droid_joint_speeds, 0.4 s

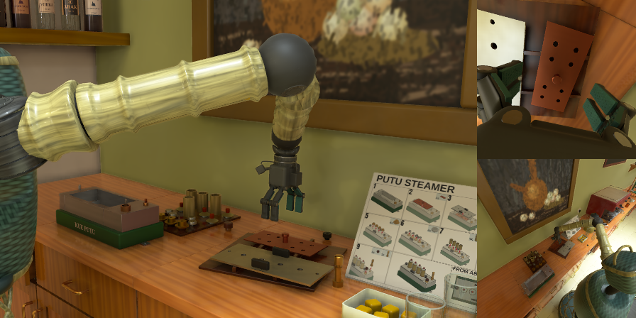R joints 112 42 50 94 -72 -66 -54, 795 -279 103, -3 1 -100, 100 9 -3, 112. Torso joints 727. Base. Camera -324 -1175 536, 71 68 -19, 69 -72 1

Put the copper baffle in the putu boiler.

[-0.12, 0.07, 0.17, -0.04, -0.15, -0.08, -0.04, 0.00, 0.000, 0.000, 0.000, 0.000]
